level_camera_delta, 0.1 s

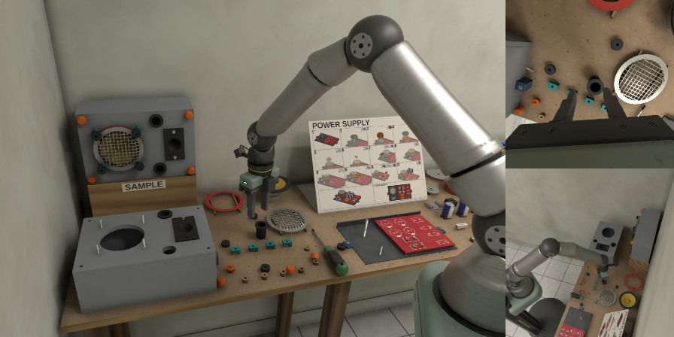R 36 573 887, -1 100 0, 69 0 72, 45. Base. Camera 670, 2 45 89, 100 -4 0

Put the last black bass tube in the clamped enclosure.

R512522504500501500500 B500500500
